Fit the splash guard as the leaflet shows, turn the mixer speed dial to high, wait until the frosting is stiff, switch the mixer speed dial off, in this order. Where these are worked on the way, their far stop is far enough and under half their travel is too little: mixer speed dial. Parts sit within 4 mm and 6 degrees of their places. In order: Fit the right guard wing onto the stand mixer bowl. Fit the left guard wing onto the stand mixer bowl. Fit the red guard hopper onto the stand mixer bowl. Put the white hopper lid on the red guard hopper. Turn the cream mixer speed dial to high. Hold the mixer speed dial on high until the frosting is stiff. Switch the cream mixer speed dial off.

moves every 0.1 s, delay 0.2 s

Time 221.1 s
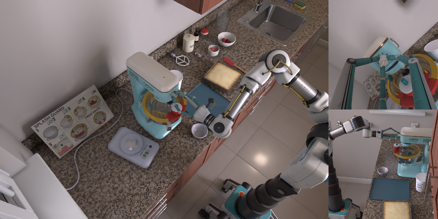C556 R512733427429499570515598516024t500482699i518507699m484507699e613675423

Rt501522492
Rt501522492
Rt501522492
Rt501522492
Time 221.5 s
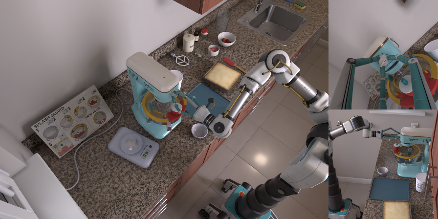C556 R512733427429499570515598516024t500482699i518507699m484507699e613675423

Rt501522492
Rt501522492
Rt501522492
Rt501522492
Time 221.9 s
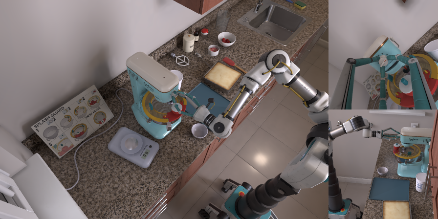C556 R512733427429499570515598516024t500482699i518507699m484507699e613675423

Rt501522492
Rt501522492
Rt501522492
Rt501522492
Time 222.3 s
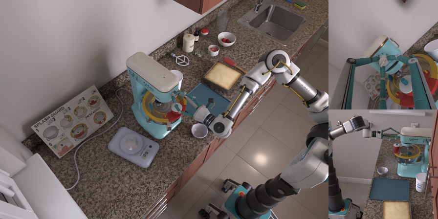C556 R512733427429499570515598516024t500482699i518507699m484507699e613675423

Rt501522492
Rt501522492
Rt501522492
Rt501522492
